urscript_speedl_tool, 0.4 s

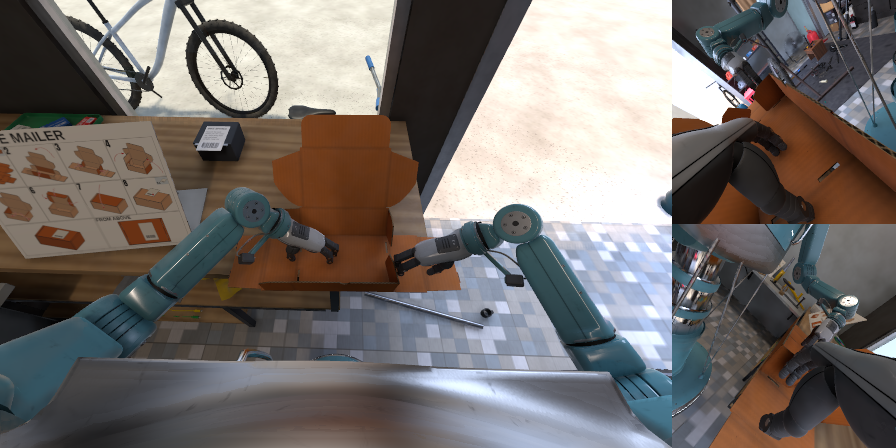R 184 546 223, -13 99 2, -99 -13 0, 55, tips 15 11 124, 21 82 125, 4 82 125. L -62 577 269, 1 100 1, -100 1 2, 78, tips 15 1 124, 21 -92 125, 4 -93 125. Base. Head 1 57. Camera 593, 0 84 54, 100 0 0

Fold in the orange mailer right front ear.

speedl(in_tool([0.051, 0.125, 0.025, -0.01, 0.25, 0.02]), a=5) # right
rq_move(106) # right
set_thumb([0.000, 0.000, 0.000]) # right
set_index([0.000, 0.000, 0.000]) # right
set_middle([0.002, 0.002, 0.000]) # right
speedl(in_tool([0.000, 0.000, 0.000, 0.00, 0.00, 0.00]), a=5) # left
rq_move(52) # left
set_thumb([0.000, 0.000, 0.000]) # left
set_index([0.000, 0.000, 0.000]) # left
set_middle([0.000, 0.000, 0.000]) # left
set_base([0.000, 0.000, 0.000])
set_head([0.00, 0.00])
